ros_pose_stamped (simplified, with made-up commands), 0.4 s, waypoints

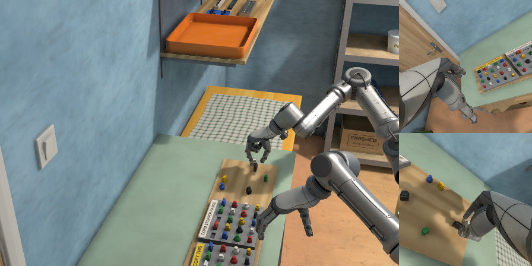R 560 -426 59, 0 0 -100, 96 -28 0, 14, tips 15 29 134, 16 72 135, 7 46 80, -11 43 71. L 549 245 279, 0 0 -100, -100 0 0, 104, tips 9 10 133, 25 -112 135, 6 -113 135, -11 -113 131. Base. Camera 751 1284 1164, 2 -86 -50, -100 -2 1
right_pose: {position: {x: 0.5600, y: -0.4261, z: 0.0589}, orientation: {x: 0.799, y: 0.601, z: 0.000, w: 0.003}}
right_gripper: {position: 0.0142}
right_thumb: {thumb_x: 0.0150, thumb_y: 0.0291, thumb_z: 0.1341}
right_index: {index_x: 0.0162, index_y: 0.0725, index_z: 0.1355}
right_middle: {middle_x: 0.0068, middle_y: 0.0465, middle_z: 0.0803}
right_ring: {ring_x: -0.0107, ring_y: 0.0435, ring_z: 0.0709}
left_pose: {position: {x: 0.5493, y: 0.2451, z: 0.2786}, orientation: {x: 0.707, y: -0.707, z: -0.001, w: 0.000}}
left_gripper: {position: 0.1037}
left_thumb: {thumb_x: 0.0088, thumb_y: 0.0099, thumb_z: 0.1331}
left_index: {index_x: 0.0249, index_y: -0.1125, index_z: 0.1348}
left_middle: {middle_x: 0.0065, middle_y: -0.1126, middle_z: 0.1353}
left_ring: {ring_x: -0.0114, ring_y: -0.1132, ring_z: 0.1313}
base: {forward: 0.0000, left: 0.0000, turn_left: 0.000}

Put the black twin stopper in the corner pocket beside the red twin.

right_pose: {position: {x: 0.5614, y: -0.4231, z: 0.0481}, orientation: {x: 0.799, y: 0.602, z: 0.000, w: 0.003}}
right_gripper: {position: 0.0121}
right_thumb: {thumb_x: 0.0150, thumb_y: 0.0311, thumb_z: 0.1340}
right_index: {index_x: 0.0162, index_y: 0.0695, index_z: 0.1355}
right_middle: {middle_x: 0.0067, middle_y: 0.0470, middle_z: 0.0797}
right_ring: {ring_x: -0.0107, ring_y: 0.0437, ring_z: 0.0707}
left_pose: {position: {x: 0.5493, y: 0.2450, z: 0.2786}, orientation: {x: 0.707, y: -0.707, z: -0.001, w: 0.001}}
